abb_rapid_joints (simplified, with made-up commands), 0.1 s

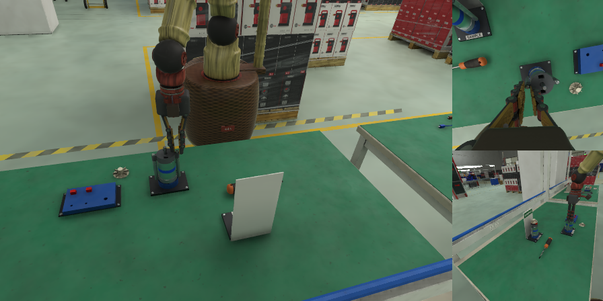R joints 27 10 35 95 0 39 -23, 503 -240 151, 0 0 -100, -8 -100 0, 13. Torso joints 244. Base. Camera 1233 -266 677, -77 20 -60, 22 98 4
MoveAbsJ [27.1,10.5,35.0,94.8,0.4,39.3,-22.8], v10, fine, tool0;
g_MoveTo 13.3;
Set_torso [244.3];
Set_base [0.0,0.0,0.0];

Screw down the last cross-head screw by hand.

MoveAbsJ [27.2,10.7,35.0,94.5,-0.1,39.3,-52.9], v30, fine, tool0;
